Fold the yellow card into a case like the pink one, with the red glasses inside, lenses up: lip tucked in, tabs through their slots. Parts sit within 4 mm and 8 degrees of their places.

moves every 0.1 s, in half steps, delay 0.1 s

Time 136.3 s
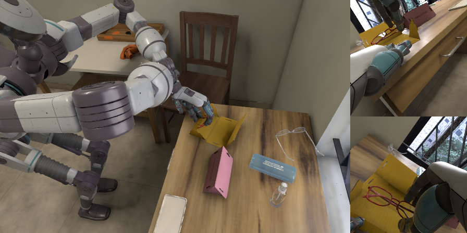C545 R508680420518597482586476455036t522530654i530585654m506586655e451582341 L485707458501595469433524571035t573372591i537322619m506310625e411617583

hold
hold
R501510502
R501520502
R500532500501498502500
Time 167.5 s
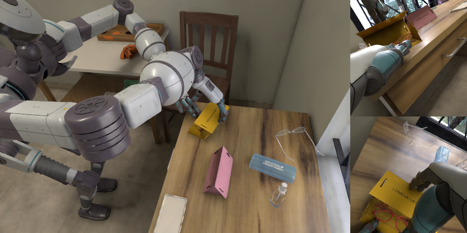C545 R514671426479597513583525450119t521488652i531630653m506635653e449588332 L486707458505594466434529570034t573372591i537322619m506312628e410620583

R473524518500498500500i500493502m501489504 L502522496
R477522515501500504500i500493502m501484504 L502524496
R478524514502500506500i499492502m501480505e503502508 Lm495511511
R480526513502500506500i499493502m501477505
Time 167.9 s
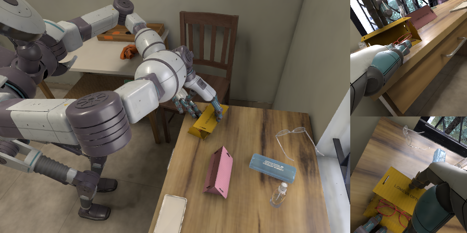C545 R509672429486599508585516449119t522486652i531627654m506646651e450586335 L486708458505594466434528570034t573372591i537322619m506311627e410620583

R481528512505498506500i499493502m501473506 Lm495511511
R487530510i499494501m501471505
R492530506i500496501m501469505 L504524495
Ri500498501m501468505
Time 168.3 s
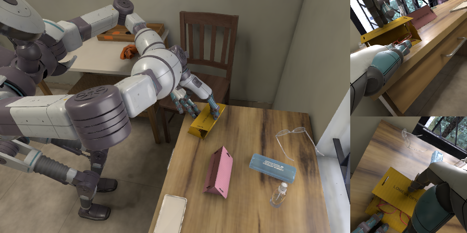C545 R507672430491599505585510449119t522486652i529618656m506643651e450584337 L486708458505594466434529570035t573372591i537322619m506311626e410620583

Rm501468505 Lm496510510
Rm501472504
Ri500504499 L504524495
Ri500510498m501484503
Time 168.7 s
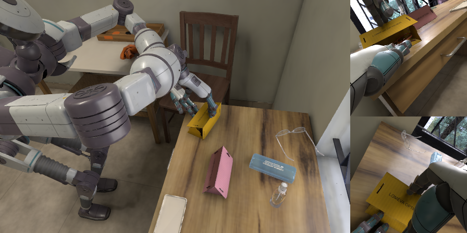C545 R506671431492600505586510449109t522486652i529609658m506624654e450583337 L485708458505594466434528570035t573372591i537322619m506310626e410620583

Ri500516497m501490503 L505524496
Ri500521497m501495503 L505526496
Ri500524496m500501502
Ri500526496m500505502 Lm497513514
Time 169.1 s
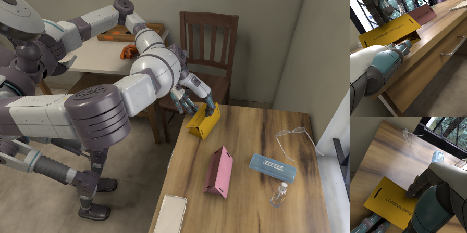C545 R505672432490599506586512450101t522486652i529602658m506613655e450584337 L486708458504594467434528570036t573372591i537322619m505308623e411620583

Ri500527495m500508502 L502524496m497514515
Ri501527495m500510502
Ri501525494m500509502 L505526496m497515516
Rm500506502 L505526496m498515516
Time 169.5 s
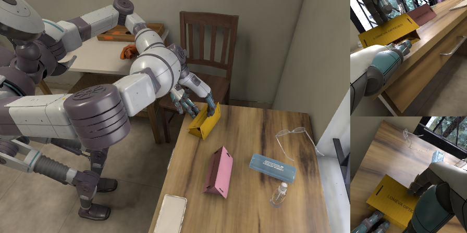C545 R505671432490599506586512450112t522486652i529614657m506624655e450584337 L485709458504594467434528570036t573372591i537322619m505308623e411620583

Rm500500502 Lm498516516
Ri500501500 L502524496
Ri500497502m501492503 Lm497516516
Rm501486505 Lm497517517
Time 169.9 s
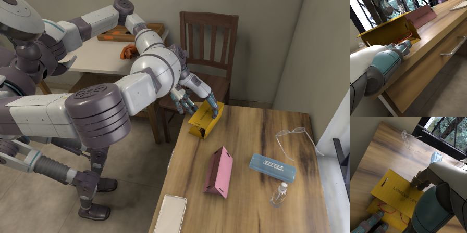C545 R506671431491600505586510449119t522486652i530633651m506639653e450583337 L486709458505594466434528570036t573372591i537322619m506308623e411620583

Rm501481505 Lm497518517
Ri500497501m500477506 Lm497518518
Rm500475506
Rm500473506 Lm497518518
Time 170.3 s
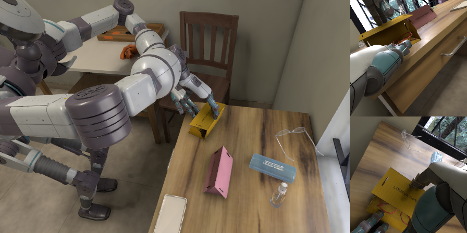C545 R506672431492600505586510449119t522486652i530631653m506644651e450584337 L486709458505594466434529570036t573372591i537322619m506309624e411620583

Rm500474505 Lm497519518
Rm501476504
Ri500504499m501477504
Ri500507498m501478504 L500528497m498519518
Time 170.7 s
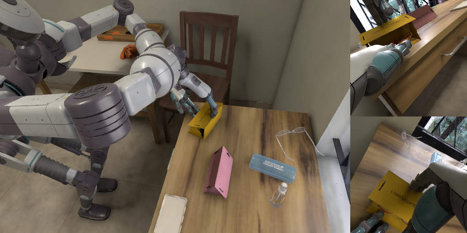C545 R506671431492600505586509450119t522486652i530625655m506634654e450583337 L486708458505594466434528569036t573372591i537322619m506309624e411620583

Ri500510497 Lm498520518
Ri500512496
Lm498520519
Ri500501500m500499501
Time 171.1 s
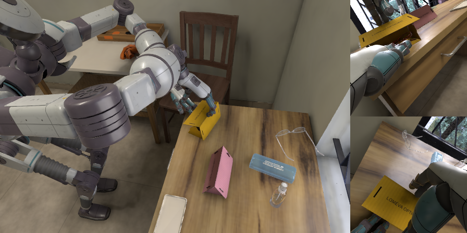C545 R505673431490599505586511450115t522486652i530631653m507613657e450584337 L486709458505594466434529569035t573372591i537322619m506309624e411620583

Ri500498501m499501500 Lm496521520
Ri500497501m499505500 L496522495
Rm499508499 Lm495521520
Rm500510499
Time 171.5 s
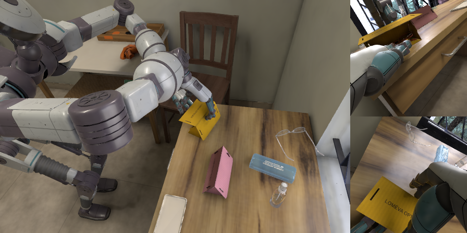C545 R505675431485599509585517450115t522486652i530630653m506614658e450587335 L486709458506594466434529569035t573372591i537322619m507310625e410621583

Rm500512498 Lm496521519
Rm500511497 Lm496521519
Rm500508497
Rm500503499 L498524497
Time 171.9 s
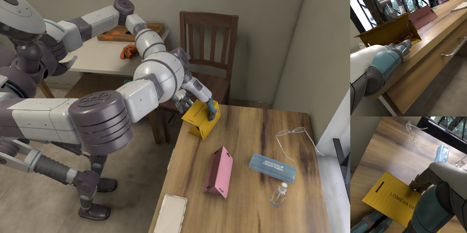C545 R505676431485598509585518450119t522486652i530627654m506629655e450587335 L486708458506594466434529569035t573372591i537322619m507310626e410620583

Ri500503499m500499500 Lm496521519
Ri500504499
hold
hold
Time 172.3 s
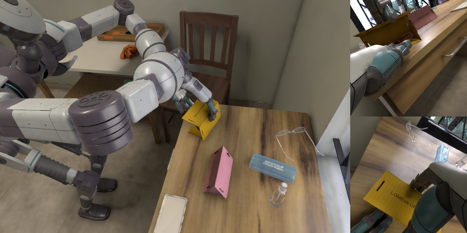C545 R505676431485598509585518450119t522486652i530630654m506631654e450587335 L486708458505594466434529569035t573372591i537322619m507311626e410620583

Lm495520518
Ri500499500
hold
hold
Ri500499501
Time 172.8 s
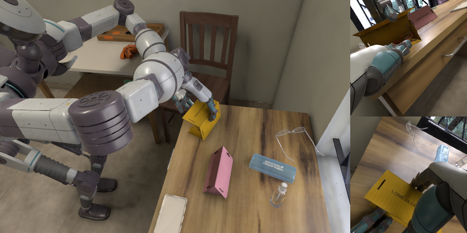C545 R505676431485598509585518450119t522486652i530630653m506630654e450587335 L486708458505594466434529570035t573372591i537322619m506311626e410620583

hold
Lm496520518
hold
hold
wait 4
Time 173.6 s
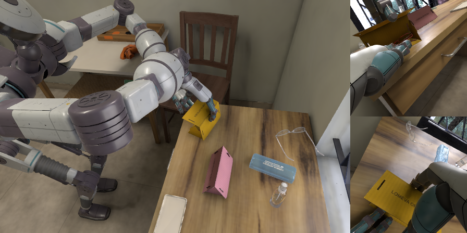C545 R505676431485598509585518450119t522486652i530630653m506630654e450587335 L486708458505594466434529570035t573372591i537322619m506311626e410620583

L498524497
hold
hold
Lm496519517
Ri501499500
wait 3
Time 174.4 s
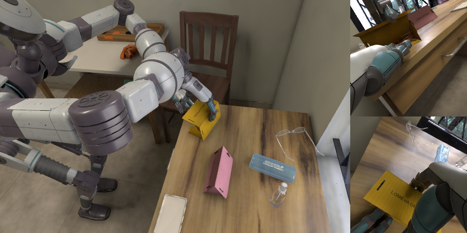C545 R505676431485598509585518450119t522486652i531629653m506630654e450587335 L486708458505594466434529570035t573372591i537322619m506311626e410620583

Ri500499500
Ri500497500
Ri499495501
Lm497519517
Ri499495502
Ri500494502
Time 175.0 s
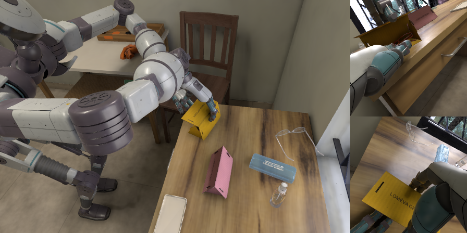C545 R505676431485598509585518450119t522486652i530626654m506630654e450587335 L486708458505594466434529570035t573372591i537322619m506311626e410620583

Ri500493502 Lm497518517
Ri500494501
hold
hold
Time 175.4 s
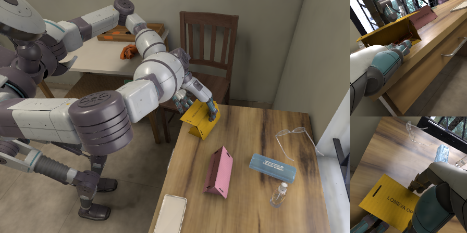C545 R505676431485598509585518450118t522486652i530619656m506630654e450587335 L486708458505594466434529570035t573372591i537322619m506310625e410620583

hold
Ri499498501
hold
hold
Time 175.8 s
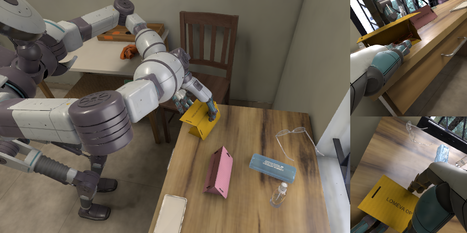C545 R505676431485598509585518450117t522486652i529618656m506630654e450587335 L486708458505594466434529570035t573372591i537322619m506310625e410620583

Ri500498500
Ri501500500 Lm496519518
hold
hold
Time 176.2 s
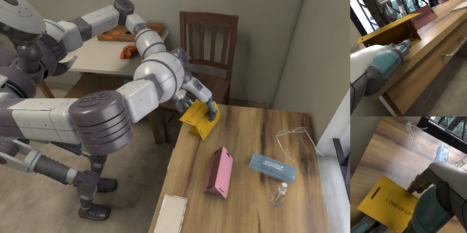C545 R505676431485598509585518450117t522486652i529617657m506630654e450587335 L486708458505594466434529570035t573372591i537322619m506310625e410620583

Ri500501500
Ri500502499
Ri500503499
hold
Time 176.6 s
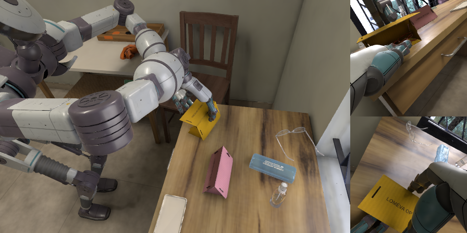C545 R505676431485598509585518450117t522486652i530618656m506630654e450587335 L486708458505594466434529570035t573372591i537322619m506310625e410620583

Ri500502499
hold
Ri499500500
Ri499498501
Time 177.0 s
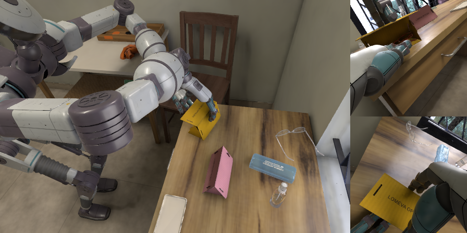C545 R505676431485598509585518450119t522486652i530622655m506630654e450587335 L486708458505594466434529570035t573372591i537322619m506310625e410620583

Ri500497501
Ri500496501 Lm496520518
hold
hold
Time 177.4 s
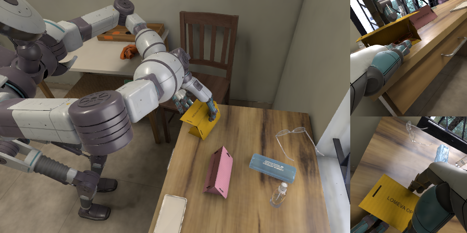C545 R505676431485598509585518450118t522486652i529619656m506630654e450587335 L486708458505594466434529570035t573372591i537322619m506310626e410620583

hold
hold
Lm497519518
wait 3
Ri501499500
Lm496519518
hold
hold
Lm496519517
hold
Ri499499500
hold
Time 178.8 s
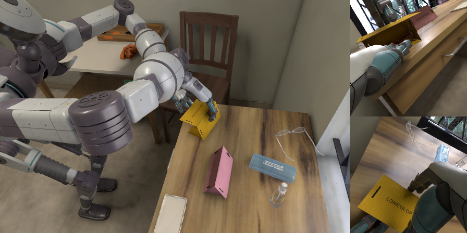C545 R505676431485598509585518450117t522486652i530618656m506630654e450587335 L486708458505594466434529570035t573372591i537322619m506311626e410620583

Ri499499501
Ri500498501
hold
Ri500499500
hold
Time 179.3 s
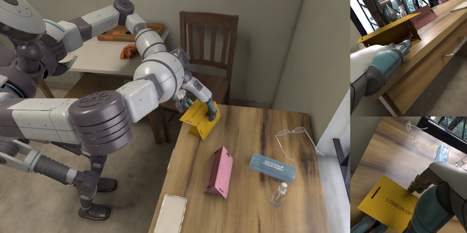C545 R505676431485598509585518450117t522486652i529617657m506630654e450587335 L486708458505594466434529570035t573372591i537322619m506311626e410620583

hold
Ri500502499 Lm497518517
hold
Ri500502499
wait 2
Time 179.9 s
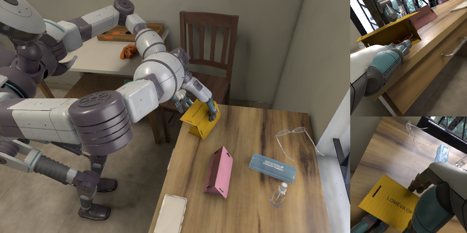C545 R505676431485598509585518450118t522486652i529620655m506630654e450587335 L486708458505594466434529570035t573372591i537322619m506310626e410620583

Ri501499501
Ri501498501
Ri500497501
Ri500497501
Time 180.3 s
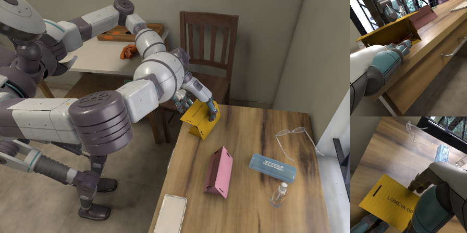C545 R505676431485598509585518450118t522486652i530620656m506630654e450587335 L486708458505594466434529570035t573372591i537322619m506310626e410620583

hold
Lm496519517
Ri500500499
Ri500501499
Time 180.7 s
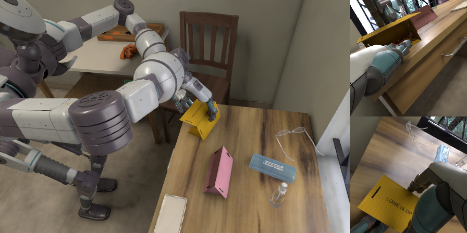C545 R505676431485598509585518450117t522486652i530618657m506630654e450587335 L486708458505594466434529570035t573372591i537322619m506310626e410620583

Ri499500500
Ri499498501
hold
Ri500499500
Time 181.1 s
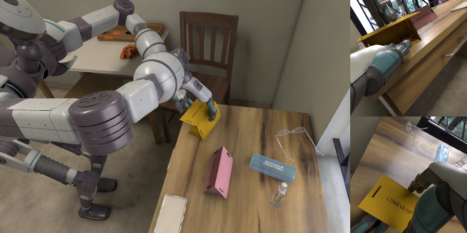C545 R505676431485598509585518450117t522486652i529618656m506630654e450587335 L486708458505594466434529570035t573372591i537322619m506311626e411620583

Ri500502499
hold
Ri501503499
hold
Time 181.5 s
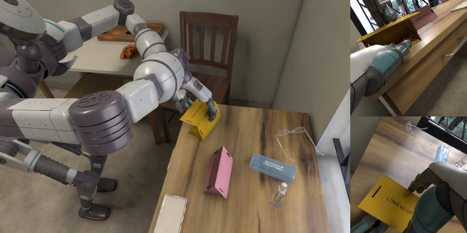C545 R505676431485598509585518450118t522486652i529619656m506630654e450587335 L486708458505594466434529570035t573372591i537322619m506311626e411620583

Ri501500500
Ri500499501
Ri500498501 Lm496518518
Ri500497501
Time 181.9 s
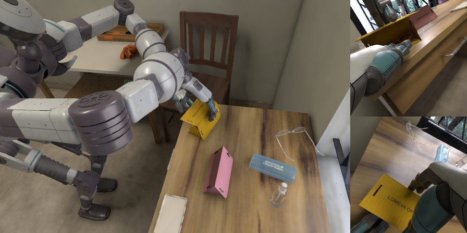C545 R505676431485598509585518450119t522486652i530621655m506630654e450587335 L486708458505594466434529570035t573372591i537322619m506311626e411620583

Ri500497501
Lm496517517
Ri499499500 Lm496517516
Ri499501499
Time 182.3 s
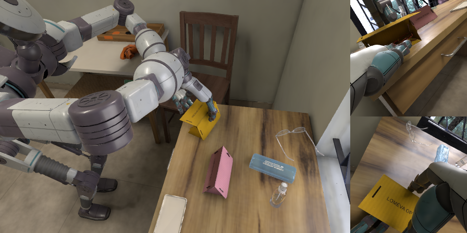C545 R505676431485598509585518450118t522486652i530619657m506630654e450587335 L486708458505594466434529570035t573372591i537322619m506310626e410620583

Ri500502499
Rt499503501i500499500m500497500
R512500496500504503500t499502500i500496501m500498500 Lm496518516
R523496490501508504500t500503501i500496501m500497500
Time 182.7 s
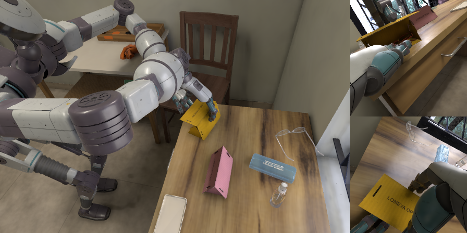C545 R505676431485598509585518450117t522487652i529620656m506629654e450587335 L486708458505594466434529570035t573372591i537322619m506310626e410620583

R530496487504508505500i500498501 Lm497518517
R532500483505504506500t500503501i500501501
R533502480506500508500i500505499
R533502480506500508500t500506502i500503499m500498501
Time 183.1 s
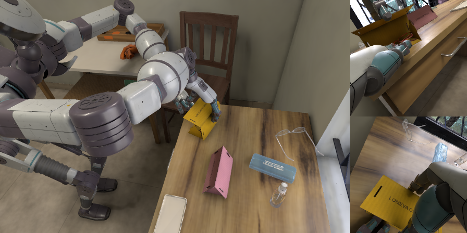C545 R510675429482598511582521447112t522490653i529618657m506627654e450588335 L486708458505594466434529570035t573372591i537322619m506310625e411620583

R533506480506500508500t500509502i500500499m500496501 Lm496519517
R533510480504500509500t500507501m500497500e500508497 Lm496519518
R534516479504500509500t500505501m500498500
R534516482505500506500i500504499
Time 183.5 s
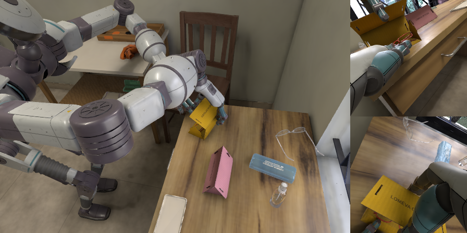C545 R516675425476596515580529448100t522498655i529614658m506623655e450591333 L486708458505594466434529570035t573372591i537322619m506310625e411620583

R529520482505500506500
R528518484506500508500t500502500i501503498
R526522485506500508500
R526522485506500508500
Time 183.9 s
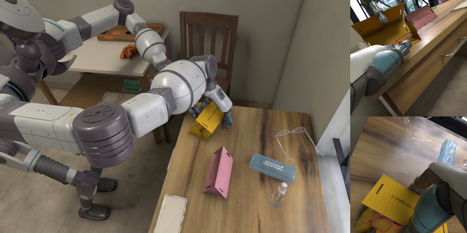C545 R521678421470594519579535449099t522500655i529615658m506623655e450594332 L486708458505594466434529570035t573372591i537322619m506310626e411620583

R516516491t500502500i500503498m500499500
R508510497i500503498
Ri500503498
R503504500i500503498m500499500
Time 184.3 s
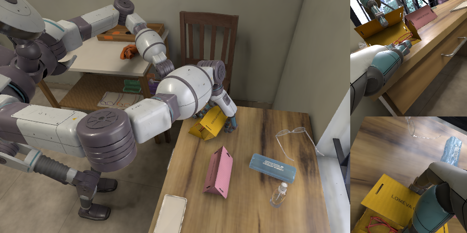C545 R524680419467592521577539450097t522501655i529614658m506622655e450598332 L486708458505594466434529570035t573372591i537322619m506310626e411620583

hold
Rt500501500i500501500
R501502502t500499500m500501500
R501498502
R503494500i500501500m500502500
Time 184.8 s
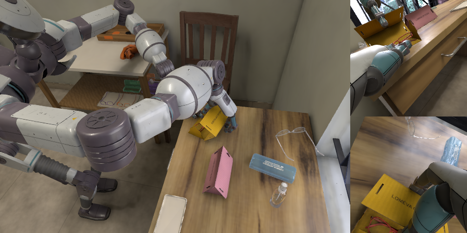C545 R524680420467592521577539450097t522501655i529614658m506622655e450598332 L486708458505594466434529570035t573372591i537322619m506310625e411620583

R503482500t500499500i500501500m500502500 Lm496519517
R502468499499500498500t500495500i500507499m500503500
R500448500495500494500t500493499i500510498m500503500
R497434500493500490500t500496499i501511497m500499500e492452499 Le528486484
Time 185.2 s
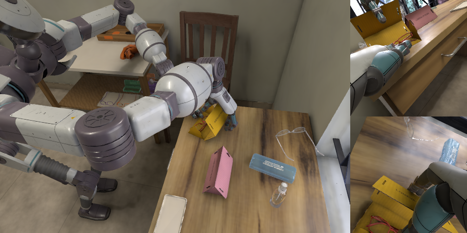C545 R524676420468592521577538450102t522498655i529617657m506624655e450596331 L486708458505594466434529570035t573372591i537322619m506311626e411620583

R496422501490500487500i500503498m500497500e488442497
R491422502489500486500t500498500i500501500m500501500e487440500
R484430505488500484500t500503501i500498501m500499500
R474440509488500481500t500501500i500498500m500498500
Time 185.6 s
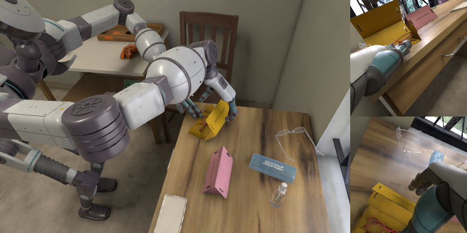C545 R523661419477596515580528447111t522493654i530625655m506624655e448585331 L486708458505594466434529570035t573372591i537322619m506311626e411619583

R459462516487500480500t500505500i500494500m500494500
R443484521484500479500t500506499i500494499e490460507 Lm496519518
R428510528484500479500t500508499i500496498m500493500e496466518
R420524534483500478500t500508499i500495499e502474526
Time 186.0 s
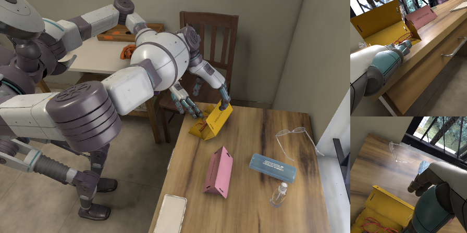C545 R517652421490599507583513446102t522497654i529619656m506620655e446576331 L486708458505594466434529570035t573372591i537322619m506311626e411619583

R426532529483500478500t499508500i500493500m500493500e507482532
R440534521483500478500t499504500i500495500m500495500e510486540
R459536512484500479500t500504500i500494500m500493500
R475538507485500481500t500503500
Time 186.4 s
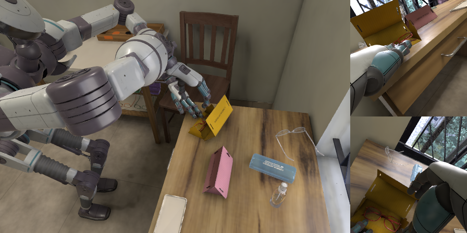C545 R501657427509599494583489446083t521508653i529610655m506611655e446571338 L486708458505594466434529570035t573372591i537322619m506310625e411619583

R490530503491500489500t500503500i500496500m500495500
Rt500504500i500496500m500495500 Lm497519518
R503502498500500500500t500499500i501500500m500499500
Rt500504500i500497500m500499500
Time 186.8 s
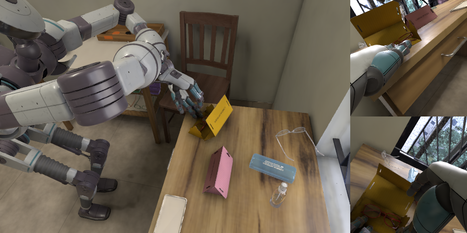C545 R497662428519597488582478447073t521512653i529605655m506605655e449572343 L486708458505594466434529570035t573372591i537322619m506310626e411619583

R504504499t500501500i500498500m500497500
R508514497497500502500t500505500i500494500m500493500
R512528493495500504500t500507500i500492500m500491500
R517544487491502504500t500510500i500495500m500495500e509514516
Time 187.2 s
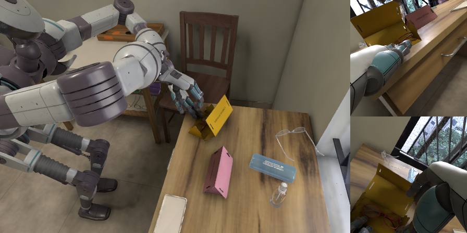C545 R497662427518597487582478447067t521514653i530602655m506601655e449573343 L486708458505594466434529570035t573372591i537322619m506310626e411619583

R522556483489504506500t500503500i500495500m500495500e513522520 L498524497
R522558483491504504500t500503500i500496500e512524516
R523556485t500500499i500498500m500499500 Lm496519517
R520550487498500501500t500505499i500497499m500498499
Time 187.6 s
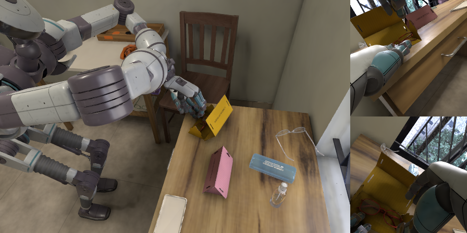C545 R501672424515597481581477447052t521521653i530594655m506593655e451577346 L486708458505594466434529570035t573372591i537322619m507310626e411619583

R519546488t500501500i500499500m500499500
R516540491t500501500i500498500m500499500
R512530493t500499500i500500501e503510500
R509518496t500500501e501504502
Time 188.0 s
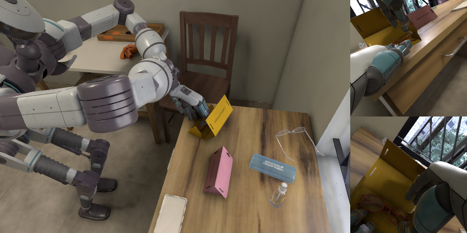C545 R504681421514597480582477447048t521524653i530592655m506592655e453583346 L486708458505594466434529570035t573372591i537322619m506311626e411619583

Ri500501500
hold
hold
R503504500
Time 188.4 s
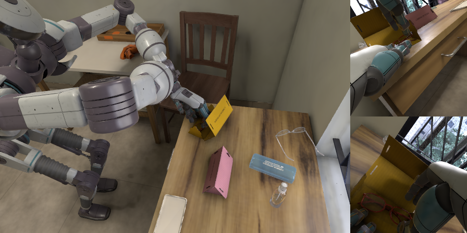C545 R505683421514597480582477447048t521523654i530592655m506592655e453584346 L486708458505594466434529570035t573372591i537322619m506310625e411619583

R503508500 Lm496519518
R504514499
R506518501
R506524501
